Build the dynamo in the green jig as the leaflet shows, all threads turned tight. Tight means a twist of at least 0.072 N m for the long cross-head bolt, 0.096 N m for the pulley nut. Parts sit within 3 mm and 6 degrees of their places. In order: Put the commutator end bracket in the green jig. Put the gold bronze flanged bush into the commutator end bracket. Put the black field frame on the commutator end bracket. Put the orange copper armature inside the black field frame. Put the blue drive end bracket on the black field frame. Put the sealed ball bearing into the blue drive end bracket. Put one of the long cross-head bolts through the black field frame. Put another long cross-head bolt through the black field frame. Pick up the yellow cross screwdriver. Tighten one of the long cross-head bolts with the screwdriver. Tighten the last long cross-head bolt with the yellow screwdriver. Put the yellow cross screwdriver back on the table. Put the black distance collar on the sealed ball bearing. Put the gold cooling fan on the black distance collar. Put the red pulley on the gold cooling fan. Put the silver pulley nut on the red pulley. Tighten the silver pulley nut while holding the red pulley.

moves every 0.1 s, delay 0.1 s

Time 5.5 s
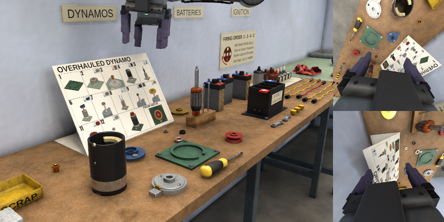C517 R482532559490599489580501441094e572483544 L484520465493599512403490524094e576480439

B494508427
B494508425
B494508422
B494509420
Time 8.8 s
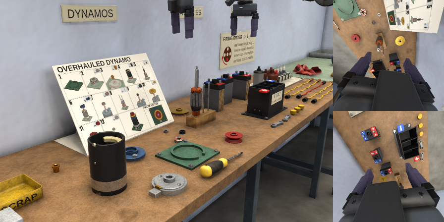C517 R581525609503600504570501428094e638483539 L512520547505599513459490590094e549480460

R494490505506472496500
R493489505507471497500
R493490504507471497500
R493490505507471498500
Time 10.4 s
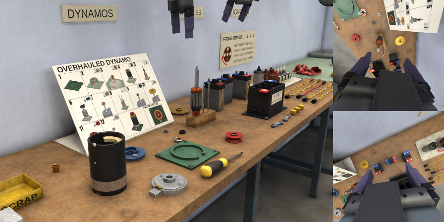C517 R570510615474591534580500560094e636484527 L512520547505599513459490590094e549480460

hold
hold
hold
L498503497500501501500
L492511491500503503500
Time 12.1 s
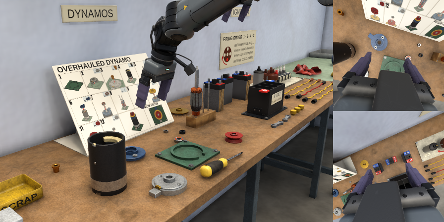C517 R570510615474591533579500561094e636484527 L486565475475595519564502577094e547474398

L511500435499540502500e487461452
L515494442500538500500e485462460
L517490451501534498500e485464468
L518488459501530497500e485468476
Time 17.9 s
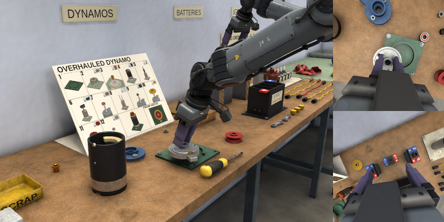C517 R570538615474591534579500561094e636512527 L509590465470593520556500583029e574496392

L507499522499477501500
L505502516500483500500
L503505510500489500500
L502506504
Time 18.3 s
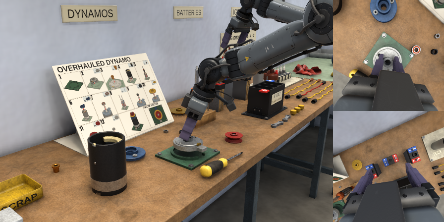C517 R570538615474591534579500561094e636512527 L512590476465593508521500598029e579503408

L500504502500499500500
L500502500
hold
hold
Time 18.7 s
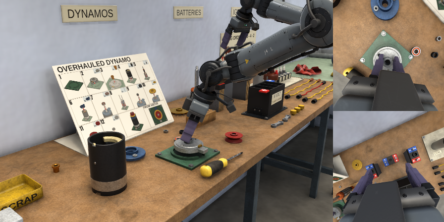C517 R570538615474591534579500561094e636512527 L513592476465593506519500598029e579503409

hold
L498504500
L497509500
L498508500
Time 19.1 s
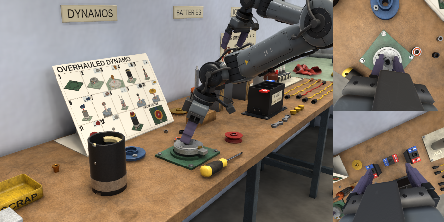C517 R570538615474591534579500561094e636512527 L512594476465593506519500598029e578504409

L500506500
L500505500
L499504500
hold
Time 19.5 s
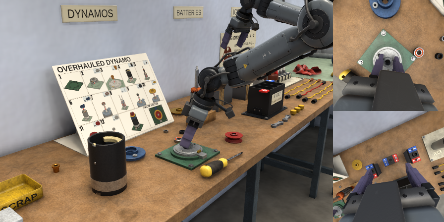C517 R570538615474591534579500561094e636512527 L512597476465593506519500598029e578504410

hold
L500499500
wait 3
L500500500500500500515
hold
hold
L500500500
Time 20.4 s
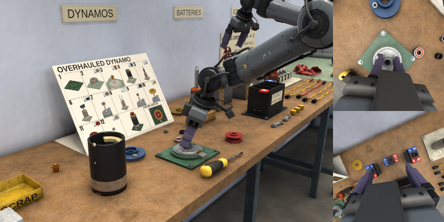C517 R570538615474591534579500561094e636512527 L512597476465593507519500598044e578504410

hold
hold
L499497500
L497490499
L489486496500500500497
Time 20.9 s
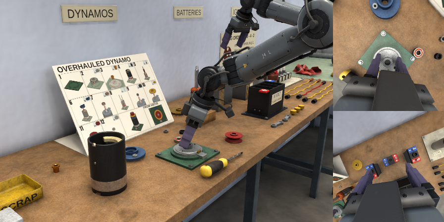C517 R570538615474591534579500561094e636512527 L511594476465593507519500598044e578504410

L472490491500498501500
L458495488500496501500
L452497487500496501500
L452497486500496501500
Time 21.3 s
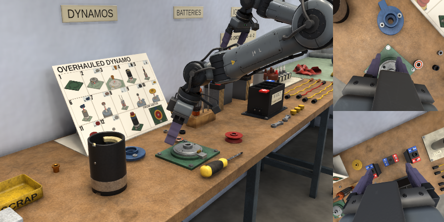C517 R570538615474591534579500561094e636512527 L495591471463593505515501599041e573505410

L452498485500495501500
L451498486500495501500
L452498486500496501500
L452497486501496502500
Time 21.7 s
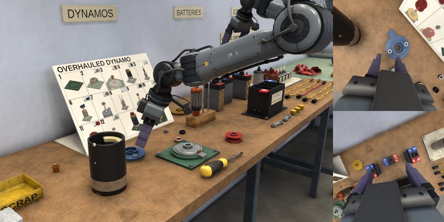C517 R570538615474591534579500561094e636512527 L474591465462592502508501600041e565509415

L451497485501495502500
L452498486500495501500
L452498486500496501500
L452498486500496501500
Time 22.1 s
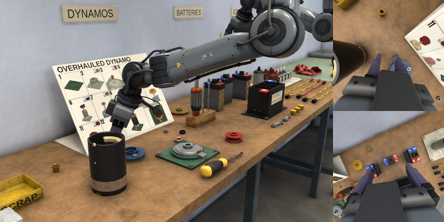C517 R570538615474591534579500561094e636512527 L453590458460592500501500600041e553511422

L452497485500496502500
L453497486500496502500
L457498487500496501500
L463498490500496501500
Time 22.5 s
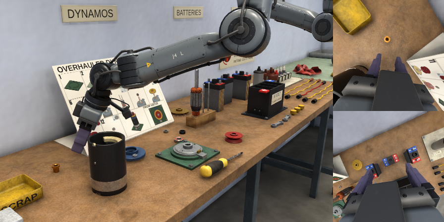C517 R570538615474591534579500561094e636512527 L432589452458591498495500600041e537510427

L473498492
L483499495
L490500496500499500500
L494500498
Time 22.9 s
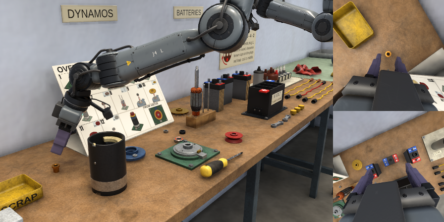C517 R570538615474591534579500561094e636512527 L423589449458591497492500600041e529508429

hold
hold
hold
hold
L496508500
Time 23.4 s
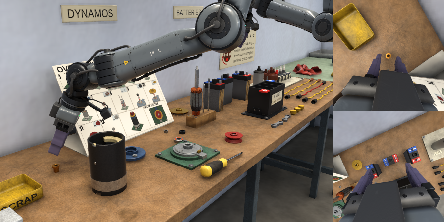C517 R570538615474591534579500561094e636512527 L423588449458591496492500600041e528508429

L492516501
L491519501
L492519501
L496518501
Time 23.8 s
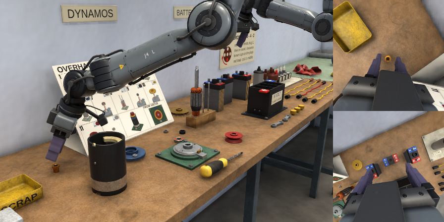C517 R570538615474591534579500561094e636512527 L419595449458591496492500600041e521506432

L498514500500500500460
L500509499
L500505499
hold
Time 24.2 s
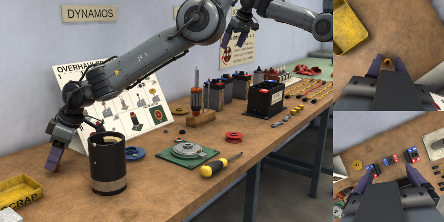C517 R570538615474591534579500561094e636512527 L419600449458591496492500600041e518505434

L500501501
hold
hold
hold
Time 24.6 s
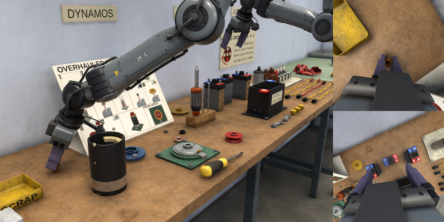C517 R570538615474591534579500561094e636512527 L419601449458591496492500600021e518504434

hold
L501490500
L503479501500501500500
L511471503500503501500
L523469506500505500500
